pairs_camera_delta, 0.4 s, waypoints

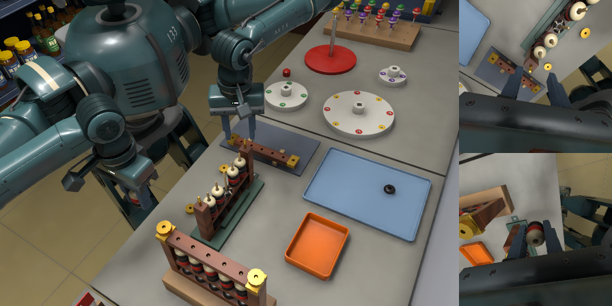R -177 89 707, 9 68 73, -84 -33 42, 27. L 23 -44 813, 9 68 73, -99 2 10, 42. Base. Camera 744, -8 -68 -72

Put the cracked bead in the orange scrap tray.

R: position x=-2 y=+1 z=+0 rotation rx=+0.0 ry=-0.1 rz=+0.1 grip=-13 | L: position x=-28 y=+39 z=-38 rotation rx=+1.1 ry=+11.5 rz=+12.6
